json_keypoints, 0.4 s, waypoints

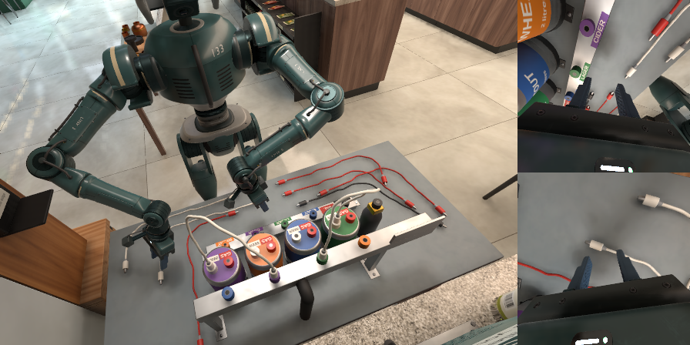R 436 -314 68, 18 -35 -92, -88 -48 1, 46. L 386 64 128, -4 21 -98, -98 -21 0, 44. Base. Camera 868 -19 868, -63 12 -76, 30 95 -10
{"right": {"points": [414.0, -271.5, 178.6, 464.7, -298.1, 68.2, 407.0, -329.5, 68.8]}, "left": {"points": [391.8, 38.1, 245.1, 355.0, 56.8, 128.0, 417.8, 70.2, 128.0]}, "base": [0.0, 0.0, 0.000]}

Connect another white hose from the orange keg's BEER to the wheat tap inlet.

{"right": {"points": [407.8, -299.1, 170.4, 466.2, -294.6, 60.1, 430.4, -353.2, 60.2]}, "left": {"points": [347.2, 12.2, 203.1, 309.2, 62.4, 95.4, 377.3, 67.2, 95.2]}, "base": [0.0, 0.2, 0.000]}
